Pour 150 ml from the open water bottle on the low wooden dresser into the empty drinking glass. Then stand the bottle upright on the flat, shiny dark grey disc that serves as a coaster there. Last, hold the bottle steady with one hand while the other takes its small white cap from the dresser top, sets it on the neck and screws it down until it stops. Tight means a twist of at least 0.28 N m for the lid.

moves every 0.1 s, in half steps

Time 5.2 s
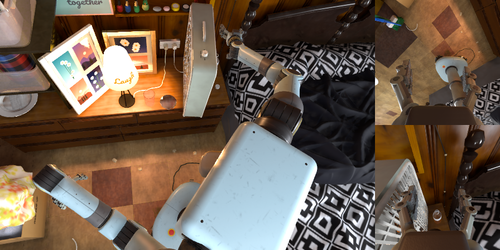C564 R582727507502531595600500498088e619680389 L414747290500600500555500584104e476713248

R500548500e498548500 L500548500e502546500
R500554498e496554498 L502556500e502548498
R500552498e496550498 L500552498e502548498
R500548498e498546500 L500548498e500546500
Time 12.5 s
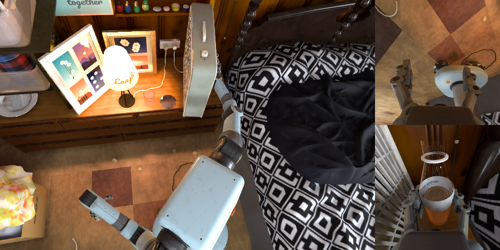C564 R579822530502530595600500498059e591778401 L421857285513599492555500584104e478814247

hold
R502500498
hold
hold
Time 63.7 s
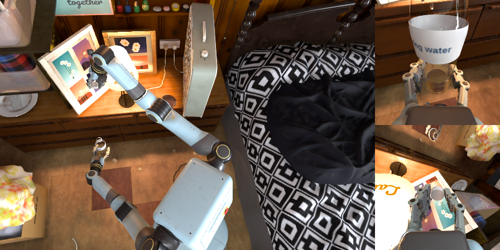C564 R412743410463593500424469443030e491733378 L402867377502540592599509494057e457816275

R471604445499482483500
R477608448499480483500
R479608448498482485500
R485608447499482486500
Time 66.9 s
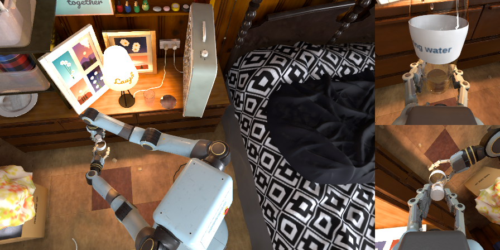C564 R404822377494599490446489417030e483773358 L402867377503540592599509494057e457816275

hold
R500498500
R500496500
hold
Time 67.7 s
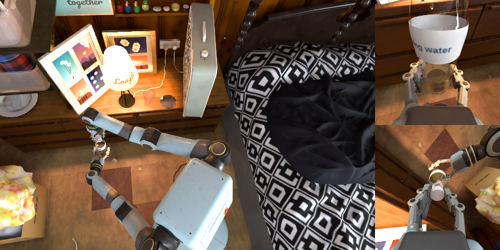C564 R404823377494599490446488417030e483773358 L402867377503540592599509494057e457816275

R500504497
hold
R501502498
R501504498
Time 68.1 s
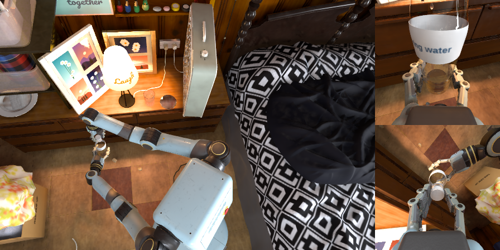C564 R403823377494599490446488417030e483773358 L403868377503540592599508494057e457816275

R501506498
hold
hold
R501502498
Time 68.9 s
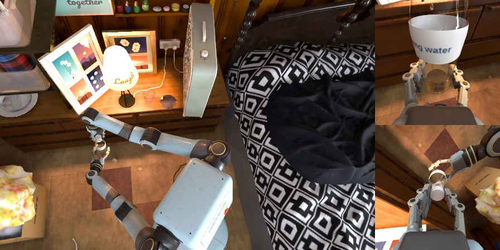C564 R403823377494599490446488417030e483772359 L402867377502540592599509494057e457816275

R501494498 L501500498
hold
hold
hold
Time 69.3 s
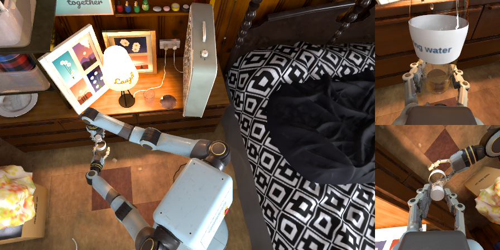C564 R404822377494599490446489417030e483773358 L403867377503540592599509494057e457816275

hold
hold
R500500500
R500502500
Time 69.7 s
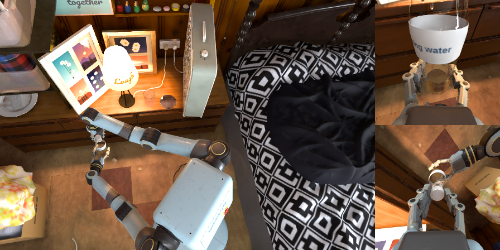C564 R403822377494599490446489417030e483772358 L403868377503540592599509494057e457816275

R501504498
R501504498
R501504498
R500502500
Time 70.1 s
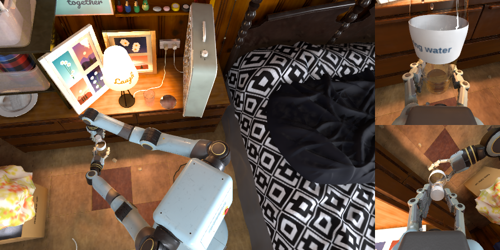C564 R403823377494599490446488417030e483773358 L403868377503540592599508494057e457816275

R501504498
R501504498
hold
hold
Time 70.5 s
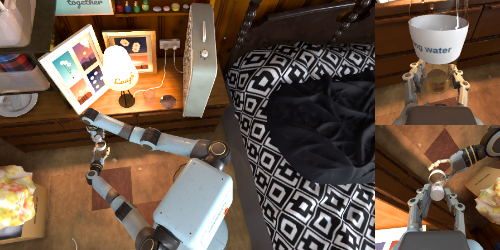C564 R403823377494599490446488417030e483773358 L403868377503540592599508494057e457816275

R501500498
R501498498
R502496501
R502494501
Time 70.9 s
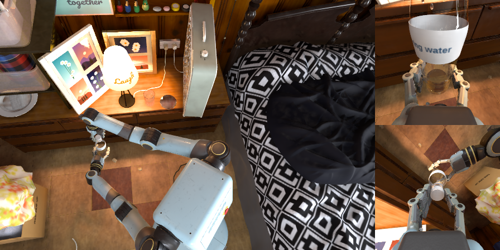C564 R403823377494599490446488417030e483773358 L402867377502540592599509494057e457816275

R502494501
R501494498
R501496498
hold
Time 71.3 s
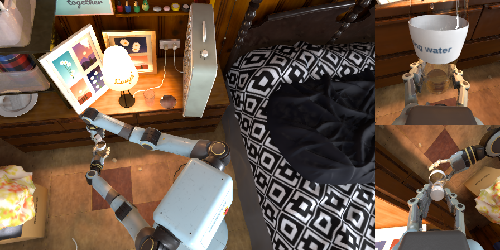C564 R404822377494599490446489417030e483773358 L402867377502540592599509494057e457816275

hold
hold
hold
R500500500
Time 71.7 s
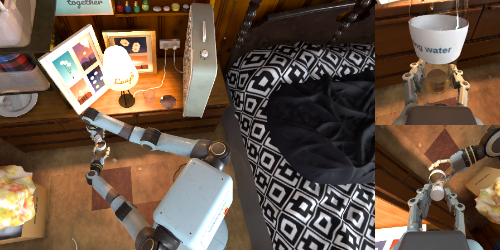C564 R404822377494599490446488417030e483773358 L403868377503540592599509494057e457816275

R500502500
R501504498
hold
R501504498
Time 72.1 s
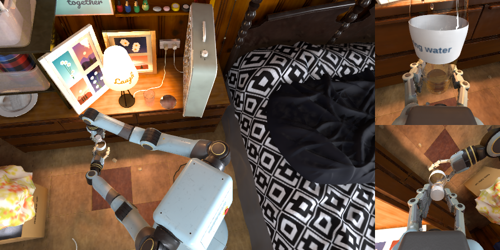C564 R404823377494599490446488417030e483773358 L402868377503540592599509494057e457816275

hold
R500502500
R500502500
hold
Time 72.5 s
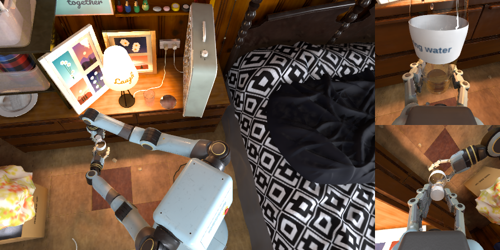C564 R403824377494599490446488417030e483773358 L402868377503540592599508494057e457816275

R501500498
hold
hold
hold
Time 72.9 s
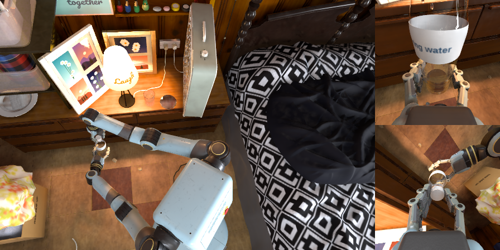C564 R404824377494599490446489417030e483773358 L403867377503540592599509494057e457816275

R500500500
R500504500
R501506498
R501506498
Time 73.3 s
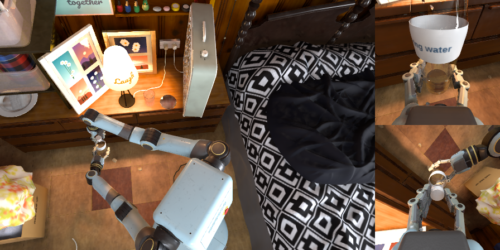C564 R404825377494599490446488417030e483773358 L402868377503540592599509494057e457816275

hold
R500502500500504500500
R500500500500522497500
R500500500500544494500
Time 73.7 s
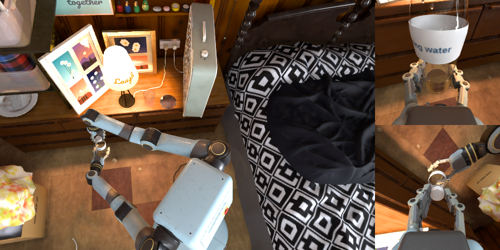C564 R403825377494599490438488423030e483773358 L403868377503540592599508494057e457816275

R500500500497570492500
R501500498495586490500
R503500500496598489500
R503500500496602489500
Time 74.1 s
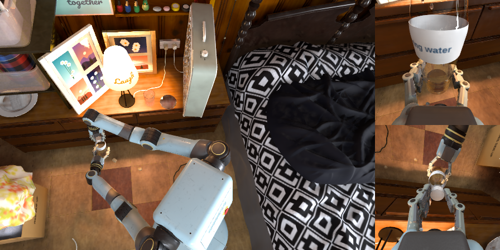C564 R403825377493599490404491473030e483773358 L403868377503540592599508494057e457816275

R501500498495606488500
R502500501495606488500
R501500498495606488500
R503500500495606488500
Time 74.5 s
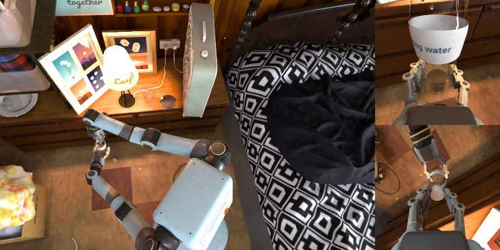C564 R403826377493599490410498545030e483773358 L403868377503540592599508494057e457816275

R501500498495606488500
R503500500495606488500
R503498500495606488500
R503498500495606488500
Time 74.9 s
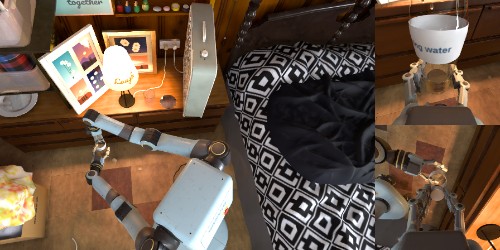C564 R403826377493599490464507593030e483774358 L403867377503540592599508494057e457816275

R501498498495604488500
R501498498495604488500
R501498498494606489500
R502498501494606489500
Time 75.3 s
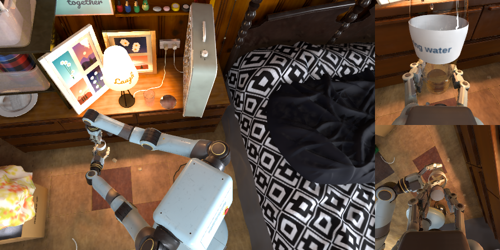C564 R403826377493599490536512593030e483773358 L403867377503540592599508494057e457816275

R502500501495606488500
R500498500495606488500
R501498498496606489500
R501498498496606489500
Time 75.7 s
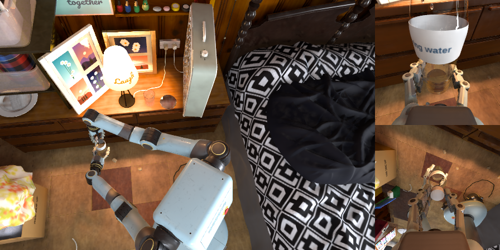C564 R403826377493599490589510544030e483773359 L403867377503540592599508494057e457816275

R503498500495606488500
R502498501495604488500
R502498501496598489500
R503496500496588489500
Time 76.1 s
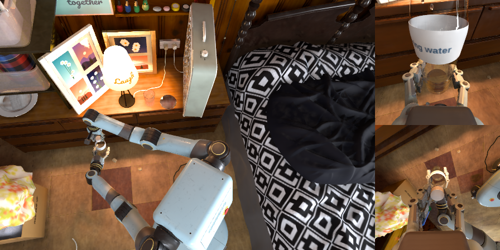C564 R403826377493599490597504475030e483773359 L402867377503540592600508494057e457816276

R503496500498574490500
R501496498498562493500
R501498498498552493500
R503498500498542493500
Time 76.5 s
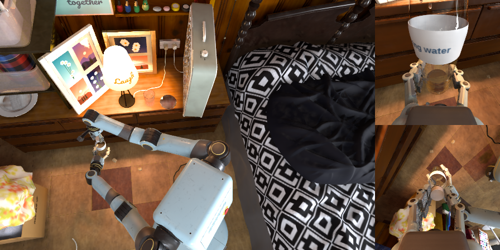C564 R403826376494599490579499439030e483773358 L403868377504540591599508492057e456816275

R502496501498534496500
R503498503500528497500
R502498501500520497500
hold
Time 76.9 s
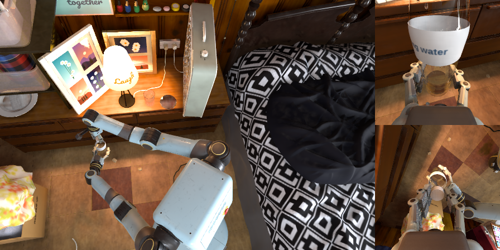C564 R403826376495599490570497429030e483773358 L403867377505541591599508491056e456815276

L498498499503494503500
hold
hold
hold
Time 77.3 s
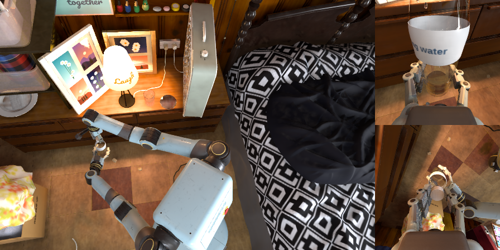C564 R403826376495599490570497428030e483772358 L403867377504540591599508492056e456816276

R502498501500506503540
hold
R499498502500504500500
hold
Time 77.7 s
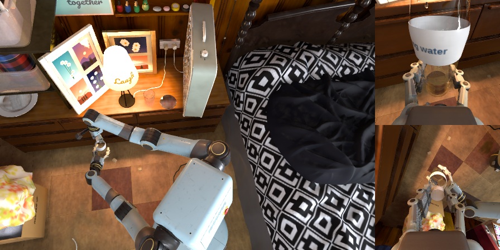C564 R403826377494599490569497428036e483773358 L402868377503540592599509493056e456816275

R500496500
hold
hold
hold
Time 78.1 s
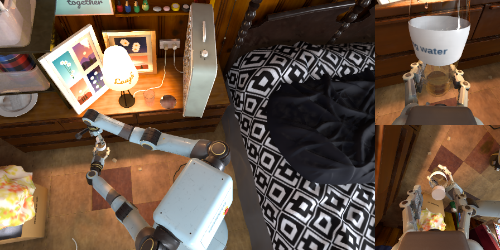C564 R403826377494599490568497427070e483773358 L402868377502540592599509494056e457817275

hold
hold
R500492500
R502478501
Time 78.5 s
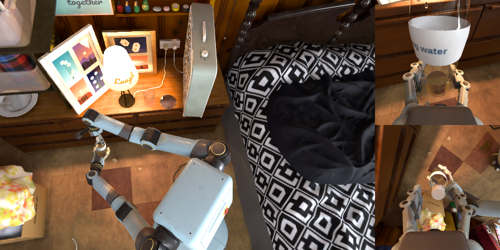C564 R403825377494599490568497427070e483773358 L402868377502540592599509494056e457817275

R502464504502496504500
R503456505503486508500
R505464507506476511500
R505480504507468514500
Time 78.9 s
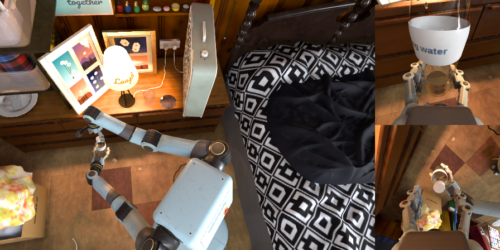C564 R404817378489599492576503435070e484777358 L402867377502539592599509494056e457817275

R506496502508466515500
R506504502508464518500
R506502502510464519500
R506502502511466521500
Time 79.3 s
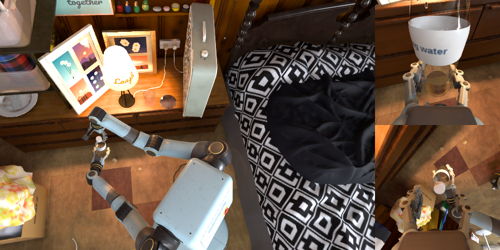C564 R405818379478597494588517456070e487787355 L402868377502540592599509494056e457817275

R506502500511466521500
R507504498511466521500
R507502498511466521500
R508502499513468522500
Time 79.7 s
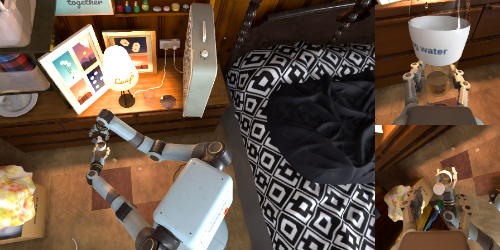C564 R406818378465594495592533480070e491797352 L402867377502540592599509494056e457817275

R508502499513468522526
R508504499514468520500
R508504497514468520500
R508504497514470523500
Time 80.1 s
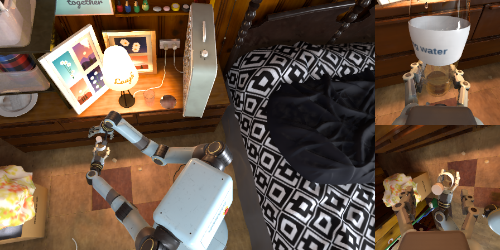C564 R408819378452588495588548505096e497805349 L402867377502539592599509494056e457817275

R511504496514470523500
R511504496516470522500
R510504495516470522500
R511506494517472523500
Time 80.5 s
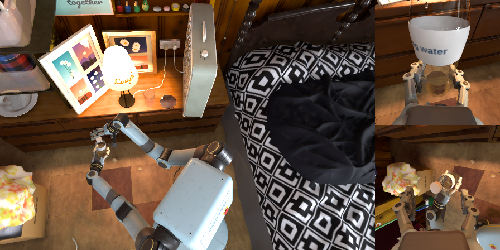C564 R410820378440580493576559528096e503813346 L402867377502540592599509494056e457817275

R512506495517472523500
R512508495517472523500
R511508496519472524500
R512510495519472524500
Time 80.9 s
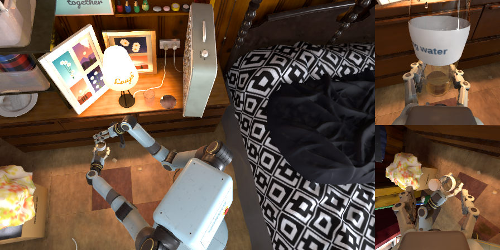C564 R412822377429570490558565549096e510820345 L402868377502540592599509494056e457817275

R512510495519472524500
R512514495520474523500
R512516495521474524500
R511518496521474524500
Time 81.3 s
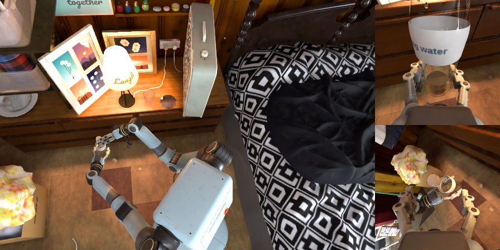C564 R415825376421559486536564568096e518825345 L402867377502539592599509494056e457817275

R511522499521476524500
R510524501521476524500
R510528501524478524500
R509532502524478524500
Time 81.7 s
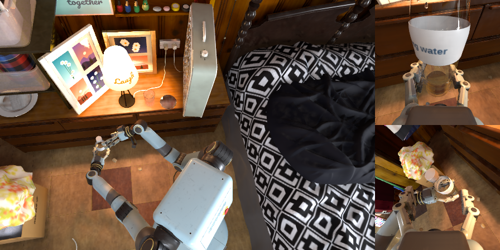C564 R416830376415549481513556582096e527830346 L402867377502540592599509494056e457817275

R507534504526478525500
R506534508526480525500
R506536505527480524500
R505538507527482524500
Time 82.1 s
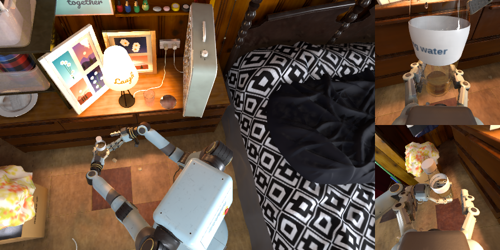C564 R417837377411538476492540591096e533832348 L402867377502540592599509494056e457817275

R505540507529482525500
R505542510529482525500
R505538510527484524500
R505536510526486522500
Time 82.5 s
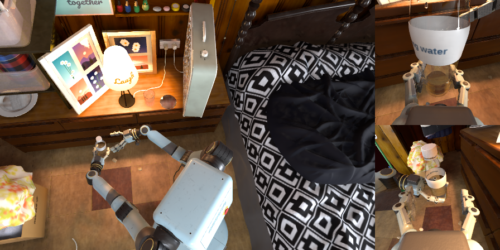C564 R418846379408528471476520595096e537833351 L402867377502540592599509494056e457817275

R505528507523490520500
R503520503515492513500
R502510501509496508500
hold
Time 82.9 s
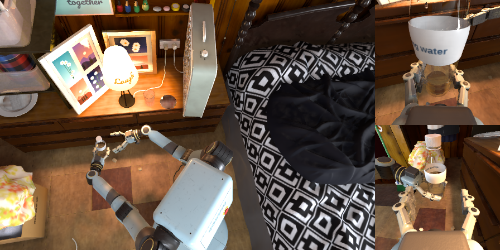C564 R418850380407522469470508595096e538833353 L402867377502540592599509494056e457817275

hold
hold
R492500493498500499492
R479502487497500500500
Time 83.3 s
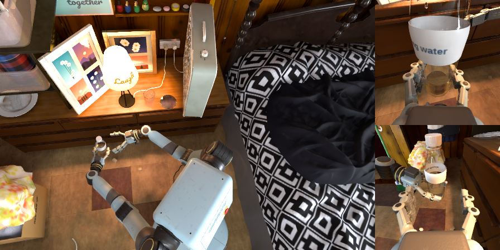C564 R417850379408523469471509595093e538833353 L402867377502540592599509494056e457817275

R457502479496500502500
R443504474495500503500
R436500476
R441498480
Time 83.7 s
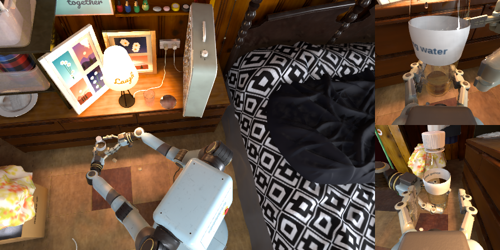C564 R406851374407520469470511595088e528829352 L402868377502540592599509494056e457817275

R452496485
R465496488
R480498493
R488496495
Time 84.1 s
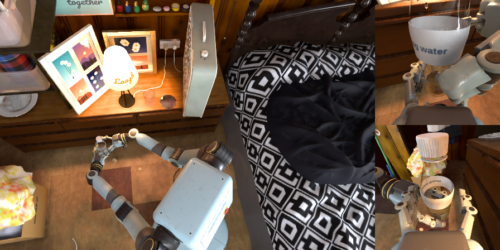C564 R399850372407520469470511595088e521826352 L403867377502540592599509494056e457817275

R496500499
hold
hold
R503498500500500500469
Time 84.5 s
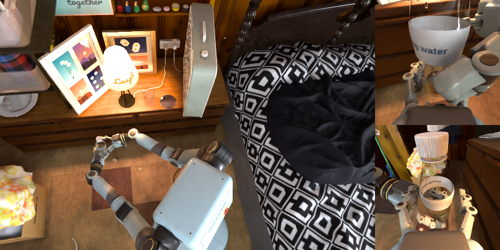C564 R399850372407520469470511595088e521825352 L402867377502540592599509494056e457817275

hold
hold
R500498500
hold
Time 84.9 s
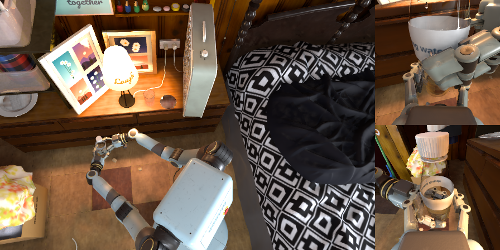C564 R399850372407520469470511595060e521826352 L402867377502540592599509494056e457817275

hold
hold
R501498498500500500496
hold
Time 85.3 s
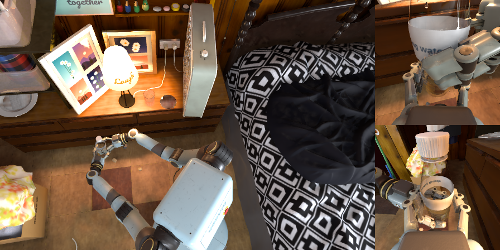C564 R399850372407520469471511595060e521826351 L402867377502540592599509494056e457817275

hold
hold
hold
R500498500
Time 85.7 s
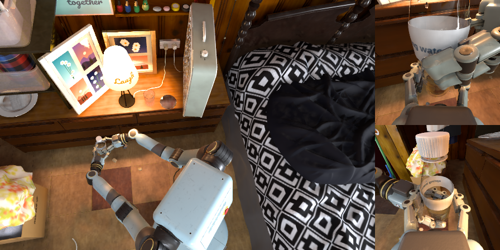C564 R399850372407520469471511595059e521826351 L402867377502540592599509494056e457817275

hold
hold
L502498501500502500533
hold
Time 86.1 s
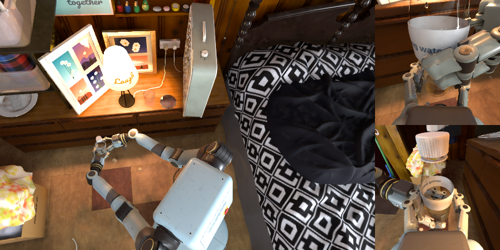C564 R399850372407520469471511595059e521826351 L403867377502540592599509494062e457817275

L500498500500500500500
hold
hold
hold
